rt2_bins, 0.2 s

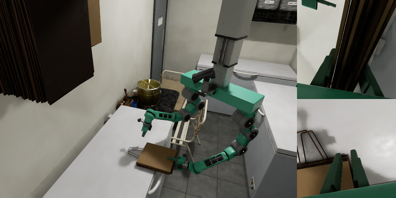R 412 -371 100, 11 -18 -98, -86 -50 -1, 20. L 400 -91 24, 50 -87 -1, -1 1 -100, 43. Base. Camera 1311 614 1243, -60 -63 -50, -74 67 4

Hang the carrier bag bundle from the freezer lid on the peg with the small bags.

0 99 109 131 128 128 128 206 128 128 142 128 127 128 175 128 128 128
